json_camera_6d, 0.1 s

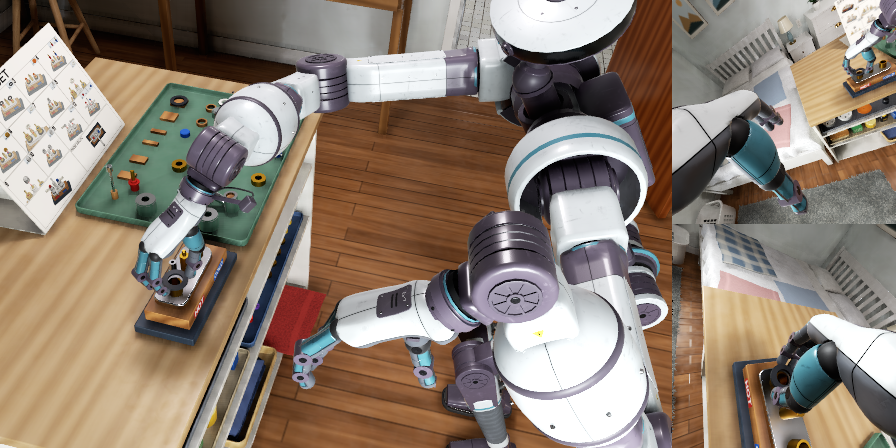R -299 99 1298, -7 72 69, -79 39 -48, 38, tips 22 28 153, 33 86 154, 9 88 154. L 39 176 837, -7 72 69, 100 9 1, 119, tips 21 14 152, 30 -130 154, 6 -130 154. Camera 1927, 6 -73 -68
{"right": {"position": [-0.299, 0.099, 1.298], "rotation": [0.613, 0.575, -0.542, -0.787, 0.385, -0.481], "gripper": 0.038, "thumb": [0.022, 0.028, 0.153], "index": [0.033, 0.086, 0.154], "middle": [0.009, 0.088, 0.154]}, "left": {"position": [0.039, 0.176, 0.837], "rotation": [0.059, -0.684, 0.727, 0.996, 0.091, 0.005], "gripper": 0.119, "thumb": [0.021, 0.014, 0.152], "index": [0.030, -0.130, 0.154], "middle": [0.006, -0.130, 0.154]}}

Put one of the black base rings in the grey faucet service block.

{"right": {"position": [-0.300, 0.100, 1.298], "rotation": [0.612, 0.575, -0.542, -0.788, 0.386, -0.481], "gripper": 0.024, "thumb": [0.023, 0.039, 0.151], "index": [0.032, 0.079, 0.153], "middle": [0.009, 0.084, 0.153]}, "left": {"position": [0.039, 0.176, 0.837], "rotation": [0.061, -0.684, 0.727, 0.996, 0.092, 0.004], "gripper": 0.119, "thumb": [0.021, 0.014, 0.152], "index": [0.030, -0.130, 0.154], "middle": [0.006, -0.130, 0.154]}}
